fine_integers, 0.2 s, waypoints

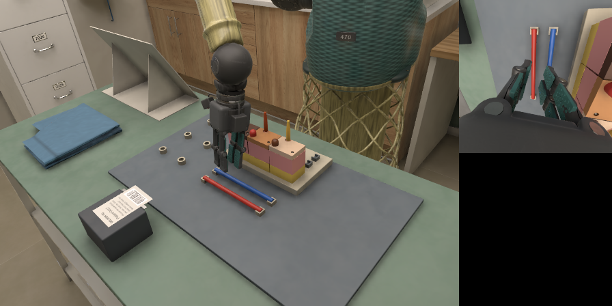R 751 -147 105, 18 -6 -98, -83 53 -18, 26. Base. Camera 1342 215 618, -70 -42 -58, -45 89 -10
75085,-14729,10520,-14433,26375,-2083,2589,0,0,0

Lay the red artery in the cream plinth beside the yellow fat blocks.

76526,-13929,8796,-16759,24765,-2619,2589,8,5,2
